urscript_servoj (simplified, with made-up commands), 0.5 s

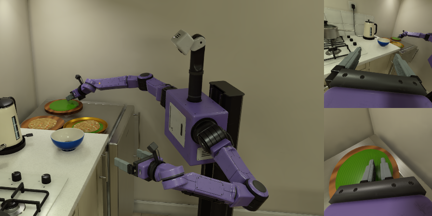R joints 95 87 75 65 42 41 42, 518 -821 49, 53 -64 -55, -77 -64 0, 19. L joints 152 113 49 111 128 75 -85, 448 344 246, 45 -89 -7, -89 -45 -5, 94. Torso joints 654. Base. Camera 759 1508 928, -32 -87 -38, -94 33 3
right: servoj([1.6553, 1.5235, 1.3116, 1.1386, 0.7244, 0.7223, 0.7325])
right: rq_move(204)
left: servoj([2.6508, 1.9648, 0.8573, 1.9433, 2.2374, 1.3111, -1.4767])
left: rq_move(0)
set_torso([0.654])
set_base([0.000, 0.000, 0.0000])

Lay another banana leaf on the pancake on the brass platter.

right: servoj([1.6417, 1.5061, 1.2975, 1.1214, 0.7232, 0.7006, 0.7642])
set_base([0.000, 0.000, -0.0005])
